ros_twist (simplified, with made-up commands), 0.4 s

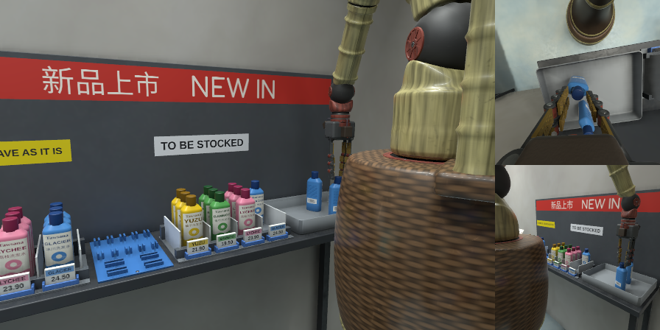R 378 -434 160, -1 1 -100, 53 85 0, 38. Base. Camera -35 662 368, 58 -80 -16, -81 -59 0

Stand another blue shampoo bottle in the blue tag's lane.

twist: {linear: {x: 0.000, y: 0.000, z: -0.029}, angular: {x: 0.00, y: 0.00, z: 0.00}}
gripper: {position: 0.038}
cmd_vel: {linear: {x: 0.000, y: 0.000}, angular: {z: 0.000}}
